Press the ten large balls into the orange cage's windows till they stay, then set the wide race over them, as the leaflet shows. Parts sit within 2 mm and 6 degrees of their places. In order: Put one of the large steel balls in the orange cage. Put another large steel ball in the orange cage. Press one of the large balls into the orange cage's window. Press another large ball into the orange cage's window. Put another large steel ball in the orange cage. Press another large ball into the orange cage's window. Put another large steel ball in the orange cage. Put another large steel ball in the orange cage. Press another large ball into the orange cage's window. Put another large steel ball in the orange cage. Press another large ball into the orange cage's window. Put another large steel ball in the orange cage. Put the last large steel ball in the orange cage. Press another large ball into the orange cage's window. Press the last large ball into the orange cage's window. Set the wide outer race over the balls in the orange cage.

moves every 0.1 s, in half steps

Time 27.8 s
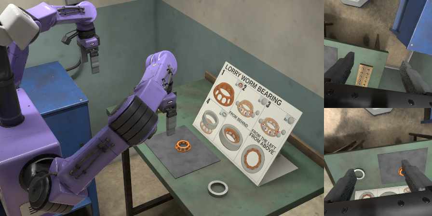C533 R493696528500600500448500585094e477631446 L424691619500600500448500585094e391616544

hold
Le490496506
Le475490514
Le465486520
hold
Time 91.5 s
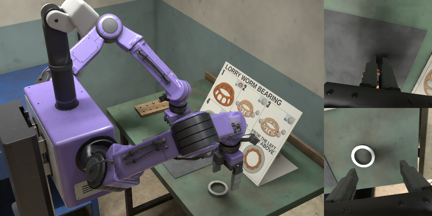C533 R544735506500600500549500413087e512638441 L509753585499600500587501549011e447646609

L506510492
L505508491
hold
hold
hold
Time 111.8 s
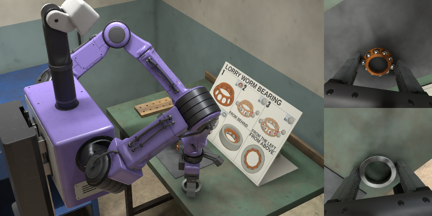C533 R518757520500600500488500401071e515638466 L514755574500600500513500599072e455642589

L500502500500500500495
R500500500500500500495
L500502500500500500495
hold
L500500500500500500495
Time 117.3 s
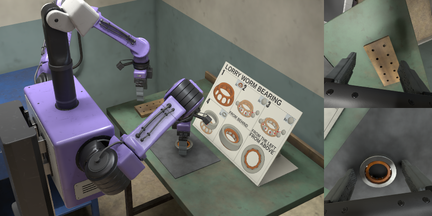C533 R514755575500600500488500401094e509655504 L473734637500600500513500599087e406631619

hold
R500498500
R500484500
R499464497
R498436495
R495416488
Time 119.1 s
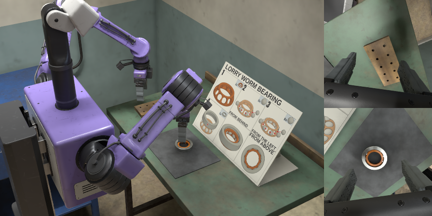C533 R513737572500600500488500401094e507644498 L473734637500600500513500599087e406631619

done
